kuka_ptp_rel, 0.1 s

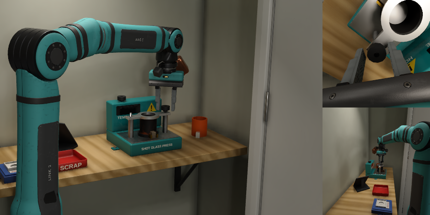R joints 16 -2 99 0 84 -28, 611 -156 134, 0 1 -100, -21 98 1, 39. Camera -1045 -707 573, 92 31 -25, 33 -94 2

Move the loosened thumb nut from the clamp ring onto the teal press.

PTP_REL {A1 0.01, A2 0.04, A3 -0.08, A4 0.09, A5 0.09, A6 11.07}
